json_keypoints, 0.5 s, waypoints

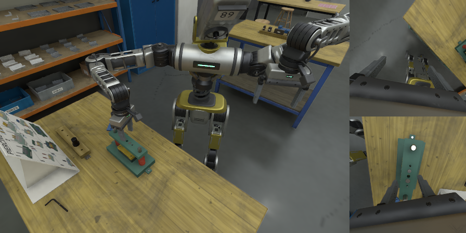R 393 -295 164, 0 0 -100, 99 -17 0, 51. L 354 238 389, 0 0 -100, 0 -100 0, 110. Base. Camera 916 4 776, -73 -13 -67, -19 98 1
{"right": {"points": [392.8, -294.4, 284.3, 358.2, -288.8, 164.1, 428.4, -300.6, 164.4]}, "left": {"points": [354.1, 237.8, 509.0, 354.3, 172.8, 389.0, 354.2, 302.8, 389.0]}, "base": [0.0, 0.0, 0.000]}

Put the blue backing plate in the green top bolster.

{"right": {"points": [340.4, -346.4, 289.2, 297.8, -364.2, 169.3, 383.2, -330.0, 169.1]}, "left": {"points": [353.9, 237.6, 509.0, 354.1, 172.7, 389.0, 354.1, 302.7, 389.1]}, "base": [0.0, 0.1, 0.000]}
